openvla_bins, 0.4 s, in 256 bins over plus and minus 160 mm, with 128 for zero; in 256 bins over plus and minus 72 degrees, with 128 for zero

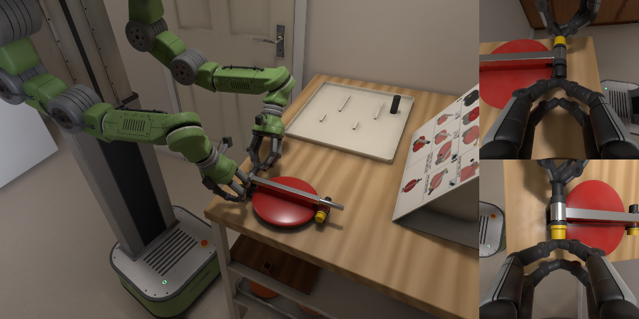R -2 90 848, 46 59 66, 81 1 -58, 0, tips 18 -6 142, 18 2 143, -18 5 141, -18 -4 140. L 62 19 936, -21 98 0, -86 -19 48, 0, tips 18 5 147, 18 -7 147, -18 -6 146, -18 6 146. Base. Camera 671, -7 -76 -64

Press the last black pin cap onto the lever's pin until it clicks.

130 126 130 128 128 128 0 128 130 129 128 126 129 128 127 130 128 129 130 125 132 123 128 128 128 0 128 100 104 128 163 91 128 163 92 128 93 92 128 128 128
